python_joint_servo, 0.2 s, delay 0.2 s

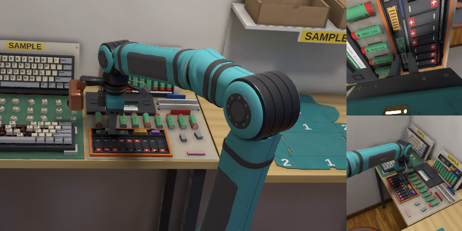R joints -5 -10 120 0 70 -64, 529 44 25, 0 0 -100, -94 35 0, 19. Camera -721 670 917, 72 -47 -51, -49 -86 12
arm.servo_j([-0.094, -0.183, 2.095, -0.001, 1.226, -1.120])
arm.gripper.move(0.019)

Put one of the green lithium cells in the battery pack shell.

arm.servo_j([-0.094, -0.162, 2.034, -0.001, 1.267, -1.120])
